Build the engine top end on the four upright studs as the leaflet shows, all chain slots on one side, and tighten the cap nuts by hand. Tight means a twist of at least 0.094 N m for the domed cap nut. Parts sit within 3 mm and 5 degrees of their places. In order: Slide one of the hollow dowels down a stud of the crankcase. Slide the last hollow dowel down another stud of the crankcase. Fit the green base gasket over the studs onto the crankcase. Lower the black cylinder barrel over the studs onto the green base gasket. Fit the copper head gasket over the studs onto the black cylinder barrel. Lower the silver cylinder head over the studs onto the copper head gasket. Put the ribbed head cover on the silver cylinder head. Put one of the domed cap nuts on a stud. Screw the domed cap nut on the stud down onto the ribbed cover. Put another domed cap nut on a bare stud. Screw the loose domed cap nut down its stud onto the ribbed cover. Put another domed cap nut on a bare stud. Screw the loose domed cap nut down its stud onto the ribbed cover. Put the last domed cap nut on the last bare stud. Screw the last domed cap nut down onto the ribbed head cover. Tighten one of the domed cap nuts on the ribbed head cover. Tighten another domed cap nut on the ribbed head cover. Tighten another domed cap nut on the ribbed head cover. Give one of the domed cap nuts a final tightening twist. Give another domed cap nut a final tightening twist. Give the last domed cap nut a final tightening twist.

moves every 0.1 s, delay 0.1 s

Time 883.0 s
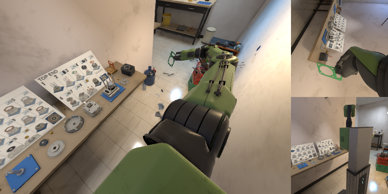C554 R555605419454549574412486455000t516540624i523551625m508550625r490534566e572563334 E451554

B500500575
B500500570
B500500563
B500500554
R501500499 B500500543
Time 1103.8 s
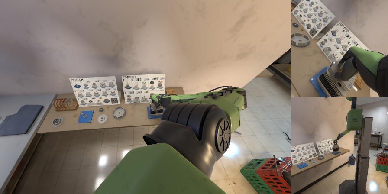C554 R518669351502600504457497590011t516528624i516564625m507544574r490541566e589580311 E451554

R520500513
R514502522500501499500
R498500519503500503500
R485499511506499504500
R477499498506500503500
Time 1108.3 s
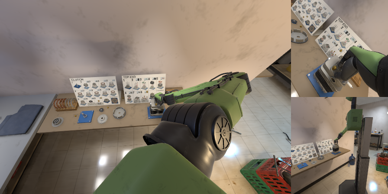C554 R523669356503600502455499589011t515529625i515565626m507543574r490541566e587573317 E451554

R495501499501479497500
R495501499501479498500
R495501498500480499500
R496501497500480500500
R497502497500481501500
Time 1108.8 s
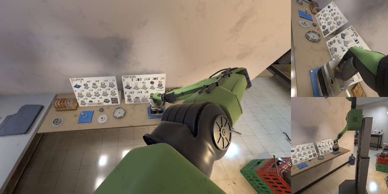C554 R520669355505600505425500566011t515529625i515564625m507543574r490541566e585568321 E451554

R498501498500484502500
R500501499499489502500
R500502500500494501500
hold
R501502500500499500500t501502500
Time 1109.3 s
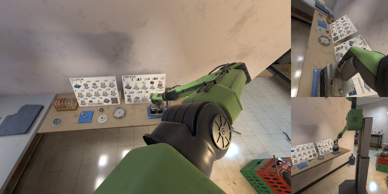C554 R519669355502600506413499548012t514527625i515564625m507543574r490541566e584566323 E451554

hold
hold
Rt502502500
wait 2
R501502501t502502499
hold
R501503501
Rt501502500
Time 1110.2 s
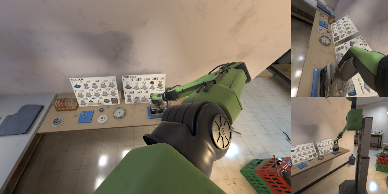C554 R520669355502600506412499548011t515528624i515564625m507543574r490541566e584566324 E451554

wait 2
R501502501t502503500
hold
Rt501505500i500496500
Rt500505500i500495500
Ri500494500
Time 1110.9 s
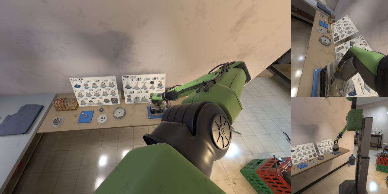C554 R520669355502600505412500548009t515529625i515562626m507543574r490541566e584565325 E451554

Rt501506500i501494500
Rt501506500i501494500
Rt501507500i500499500
Rt501509499i500500499
Rt501511499
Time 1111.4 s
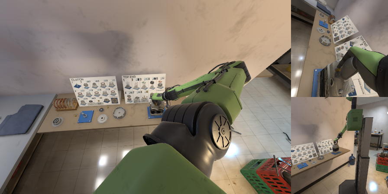C554 R519669355503600505412500548007t514529626i516559626m506543574r490541566e584565325 E451554

Rt501511498
Rt501512499
Rt501513498
Rt501510498
R502504503500502501500t502514496i501493498m500500499r500500499
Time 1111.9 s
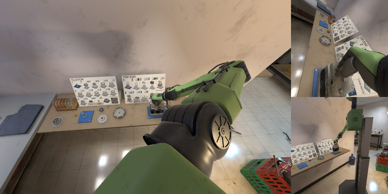C554 R519669355503600505412500548006t513531627i516560626m506544574r490541566e583565325 E451554

R502504503499507502500t503521493i502486495m500500497r500500497
R502504503498512503500t504528489i504479491
R502503503497514503500t504526490i504479491m500500497r500500497
R502503503497515502500m500500497r500500497
R501503503498515502500m500500497
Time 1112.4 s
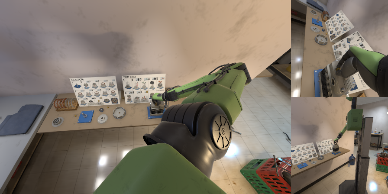C554 R520669355501600501422500563000t513536625i519557625m507544570r490541562e584566323 E451554

R501503502499516502500t505524491m500500497r500500497
R501503502499516503500m500500497
R501503502499516503500t507524491m500500497r500501497
R501503502499515503500
R501503502499515503500t510524491m500500497r500501498
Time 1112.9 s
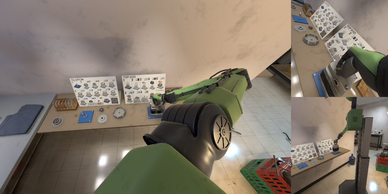C554 R520669355497600498442499581000t510537625i520556625m507544565r490542558e587571319 E451554

R502503502499516503500
R502503502499516503500t512524491m500501498r500501498
R502503502499515504500
R502502502499515504500
R502502502499516504500t514524491
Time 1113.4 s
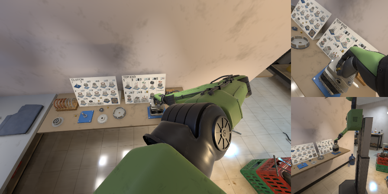C554 R520669355491600497465499594000t509538624i520557625m507545563r490543556e588575315 E451554

R502502502499516504500
R503502502499516504500t516523491i499480491
R503502502500515503500
R502502502500510502500
Rt515523491i496479490
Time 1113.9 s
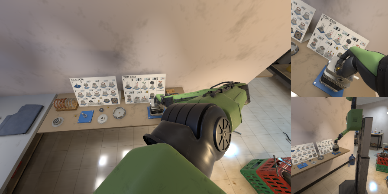C554 R521670355485599499488499599000t511538624i525555625m507545563r490543555e589581311 E451554

hold
hold
Rt512518494i499483493
Rt504507498i500494498
Rt500500499i501501500
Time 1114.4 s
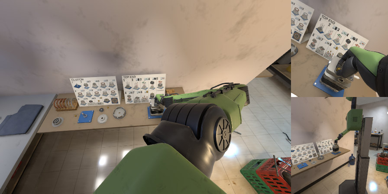C554 R520669355484599499488499599000t510536625i520557625m507545563r490543555e589581310 E451554

Rt500499500i501502500
Rt501498500i501504500
Rt501497500i501505500
Rt503493500i499510501m500499505r500498505
Rt505493500i497511501m500498507r500497506
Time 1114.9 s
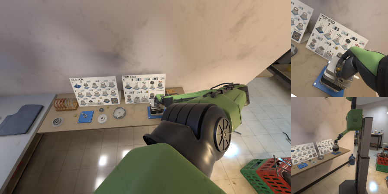C554 R520670355484599499488499599006t511531624i521560625m507544564r490542557e589581310 E451554

Rt504496500i494511501m500499508r500498507
Rt502500500i494510501m500500506r500500506
R502501501500501499500i493507500m500501504
R506500502500501497500
R508499502501501496500i495504500r500500501
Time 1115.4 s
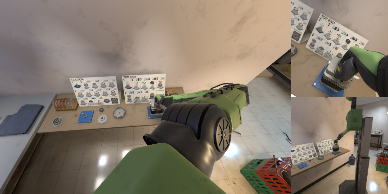C554 R521669355486599500488499599014t515528625i514570625m507544573r490541565e589581311 E451554

R507499501i496501500m500500501
R504499500500501498500i497499500
Ri499496500
Ri499495500
Ri500494500
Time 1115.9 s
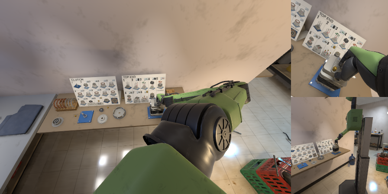C554 R523669355489599500489499599014t515528625i514570626m507544574r490540566e589579311 E451554

Ri500495500
Ri500497500
hold
Ri500499499
hold
R499500500500498500500
R497500500500492499500
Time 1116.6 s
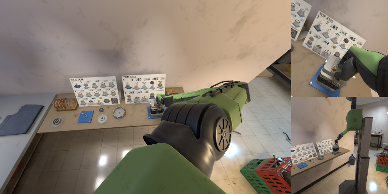C554 R523669355489599500489499599011t515529625i515564625m507544574r490540566e589579312 E451554

R496500501501485497500
R495501500501481496500
R495501499501480497500
R495501498500482498500
R496501498500485498500
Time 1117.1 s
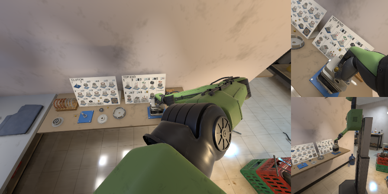C554 R521669355494600499461499592011t515529625i515564625m507544574r490540566e588574316 E451554

R497501498500489499500i500501501
R498501499500494499500
hold
hold
R501501499500500500500i500502500
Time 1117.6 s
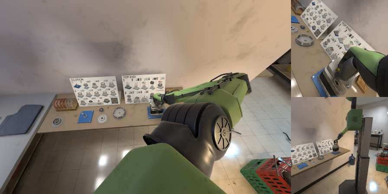C554 R520669355496600499448498586011t515529625i515564626m507544574r490540566e587573317 E451554

hold
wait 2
Ri499502501
R502501498
Re500499501
R502501499499500499500i500502500e499498503
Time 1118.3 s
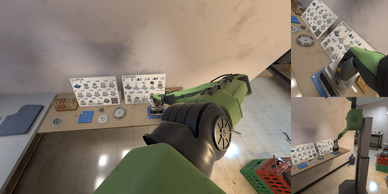C554 R520670355496600500448498585011t515529625i515566626m507544574r490540566e588574316 E451554

Re498497505
hold
Ri500501500
Ri500501500
Rt500505500i500497500
Ri500496500
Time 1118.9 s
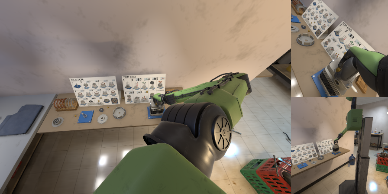C554 R520669355497600499447499585011t515529625i515566625m507544574r490540566e587573317 E451554

Rt500505500i500495500
Rt500505500i501494500
Rt500500499i501493500
Rt500500499i501492499
Ri501491499
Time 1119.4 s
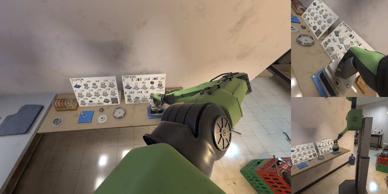C554 R520669355496600499447499585006t514532624i515562626m507544574r490540566e587573317 E451554

Ri501491499
Rt501500500
Rt501501500i501493499
Rt501509498i502489496m500500499r500500499
Rt502517495i504481492m500500497r500500497
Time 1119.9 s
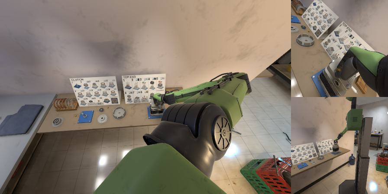C554 R520669355496600499447499585004t515532624i516557627m507544574r490540566e587573317 E451554

R503502499499502500500t502522492i504477489
R503502498499507501500m500500497r500500497
R502502498498513503500t502521492m500500497r500500497
R503501498498515504500t503521492m500500497
R503501499498516504500m500500497r500500497
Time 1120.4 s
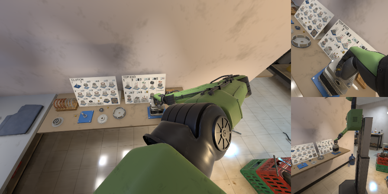C554 R520669355492600498460499592000t513534624i519556626m507544569r490540561e588575315 E451554

R503501499498516503500
R503501499499516503500t507520493m500500497r500501497
R503501499499516503500
R503501499499516503500t508520493i501478490m500500497r500501498
R503501499499517503500
